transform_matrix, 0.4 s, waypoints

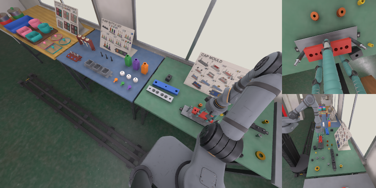R 493 41 92, -1 0 -100, 62 -79 0, 70. Base. Head 40 60. Camera -9 212 891, 38 32 -87, 64 -77 0
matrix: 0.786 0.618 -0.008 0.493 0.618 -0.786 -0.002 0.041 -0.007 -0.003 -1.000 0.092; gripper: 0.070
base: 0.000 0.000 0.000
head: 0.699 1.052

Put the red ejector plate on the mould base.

matrix: 0.786 0.618 -0.006 0.492 0.618 -0.787 -0.002 0.042 -0.006 -0.002 -1.000 0.089; gripper: 0.060
